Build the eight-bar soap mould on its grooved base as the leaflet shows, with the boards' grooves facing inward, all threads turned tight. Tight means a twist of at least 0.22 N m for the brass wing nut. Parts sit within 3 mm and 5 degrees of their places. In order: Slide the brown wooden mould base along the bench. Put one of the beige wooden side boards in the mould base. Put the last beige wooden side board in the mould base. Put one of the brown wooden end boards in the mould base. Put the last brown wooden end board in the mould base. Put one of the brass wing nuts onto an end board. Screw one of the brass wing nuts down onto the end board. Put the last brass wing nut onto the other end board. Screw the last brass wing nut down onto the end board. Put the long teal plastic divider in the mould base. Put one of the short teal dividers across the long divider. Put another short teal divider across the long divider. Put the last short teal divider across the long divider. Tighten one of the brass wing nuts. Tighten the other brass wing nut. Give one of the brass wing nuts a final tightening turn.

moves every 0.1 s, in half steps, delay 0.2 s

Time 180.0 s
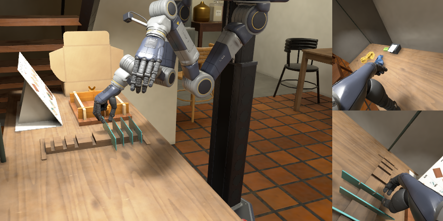C520 R443621556503600501407503463013t515533624i523561625m506561625r490540566l478539560e500594633 L482563490485599504517498599096t515512623i521394624m504394625r487393622l472396602e531576539

R502518501
R502514501
R502510501
hold
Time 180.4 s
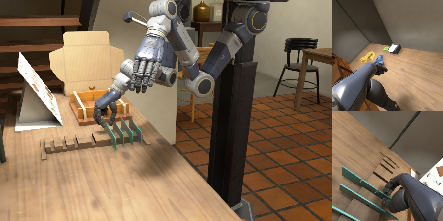C520 R443626557503600501407503463013t515533624i523561625m506561625r490540566l478539560e501594634 L482563490485599504517498599096t515512623i521394624m504394625r487393622l472396602e531576539

R502502501
hold
hold
Rt500504500i500496500m500496500
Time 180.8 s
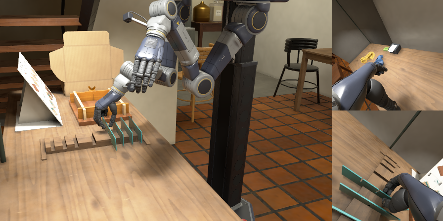C520 R443627557503600501407503463013t515533624i523561625m506561625r490540566l478539560e501594634 L482563490485599504517498599096t515512623i521394624m504394625r487393622l472396602e531576539

Rm500495500
Rt500504500i500495500m500495500
R501498503t500504500i500495500m500495500
Rt500504500i500495500m500495500
Rt500504500i500495500m500495500
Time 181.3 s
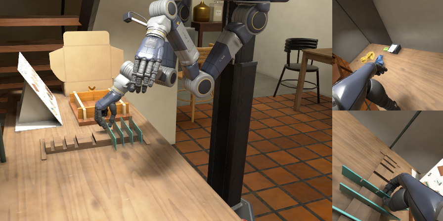C520 R443627557503600501407503463005t515537624i523557625m506556625r490540566l478539560e501594634 L482563490485599504517498599096t515512623i521394624m504394625r487393622l472396602e531576539

Rt501505498i500498499m500497498
Rt502518492i498493496m499492494r500500498l501500498
R502500501t504529486i497488494m499487492r500500497
Rt504530485i497486493m499486492r500500497l501500497
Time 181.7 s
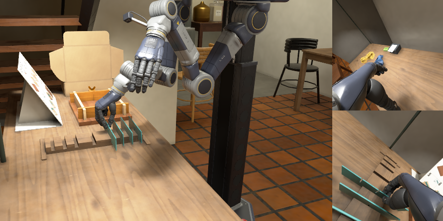C520 R443627557503600501407503463000t515538625i524553626m506553626r490540566l478539560e501594634 L482563490485599504517498599096t515512623i521394624m504394625r487393622l472396602e531576539

Rm497485492r500500497
Rr500500497l501500497
Rr500500497
R502498501500498500500i494487494m497486492r500500497l500500498
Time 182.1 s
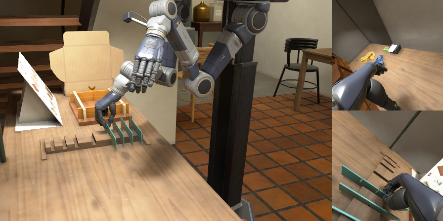C520 R443627557503600501407503463000t515540624i526552625m505552625r490540562l479539557e501594634 L482564490485599504517498599096t515512623i521394624m504394625r487393622l472396602e531576539

Rr500501497l500500498
hold
Rl501499501
hold
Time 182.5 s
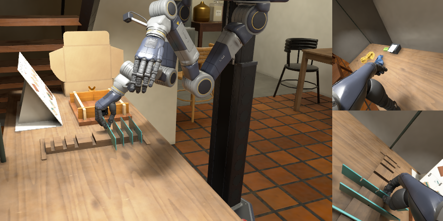C520 R443627557503600501407503462000t516540623i523553625m508552625r491540559l479539554e501594634 L482563490485599504517498599096t515512623i521394624m504394625r487393622l472396602e531576539

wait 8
R502476501
R501450503499500502500
R499430515496500507500
R493422533492500514500
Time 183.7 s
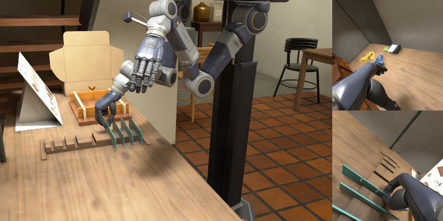C520 R443625557503600501407503462000t515540623i522553625m508552625r491541558l480538554e501594634 L482564490485599504517498599096t515512623i521394624m504394625r487393622l472396602e531576539

R485436565486500526500
R478458595479500539500
R474474611477500547500 L503498504
R471480616477498547500
